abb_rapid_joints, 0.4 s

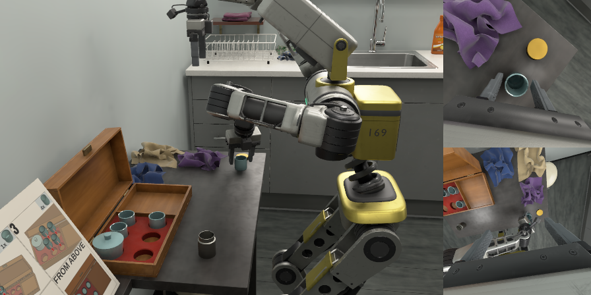R joints 148 22 -127 73 -38 100 -142, 438 -157 1181, 0 0 -100, 0 -100 0, 110. L joints 98 -18 -111 87 87 -53 40, 317 -212 817, 12 -28 -95, -92 -39 0, 59. Torso joints 336. Base. Camera 178 1212 1452, 13 -91 -38, -99 -13 -3
T_ROB_R: MoveAbsJ [148.4,21.8,-126.9,72.9,-38.2,99.9,-142.4], vmax, fine, tool0;
T_ROB_R: g_MoveTo 110.0;
T_ROB_L: MoveAbsJ [98.1,-17.8,-110.7,86.8,87.4,-53.1,40.2], vmax, fine, tool0;
T_ROB_L: g_MoveTo 59.0;
Set_torso [336.3];
Set_base [0.0,0.0,0.0];

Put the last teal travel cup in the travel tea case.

T_ROB_L: g_MoveTo 49.0;
Set_base [-0.2,0.0,0.0];
